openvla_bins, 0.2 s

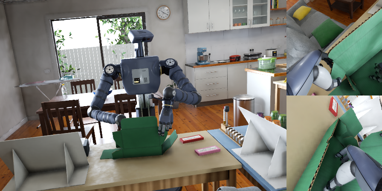R -20 341 1482, 8 100 -5, 99 -8 -13, 65, tips 11 -9 124, 13 97 126, 7 45 63, -10 43 56, -22 42 51. L 107 204 1350, -4 87 48, 18 -47 86, 35, tips 15 -22 124, 24 -72 125, 6 -72 125, -10 -40 66, -22 -39 59. Base. Camera 659, -9 -97 -21

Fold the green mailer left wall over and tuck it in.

128 128 128 128 128 128 132 128 128 128 128 128 128 128 128 128 128 128 128 128 128 128 130 129 129 130 153 142 96 128 128 128 128 128 128 128 128 128 128 128 128 128 128 128 128 128 128
